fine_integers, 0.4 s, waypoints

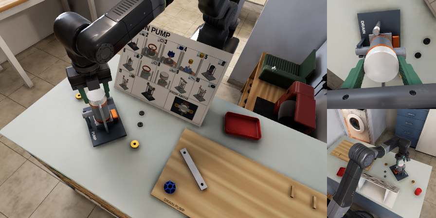R 699 -191 162, 0 0 -100, -81 59 0, 57. Base. Camera 962 153 646, -55 -22 -80, -48 88 9
69854,-19095,16223,14204,-27963,9,5711,0,0,0

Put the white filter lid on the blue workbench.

69732,-18802,19244,14215,-27972,22,5121,-1,0,0
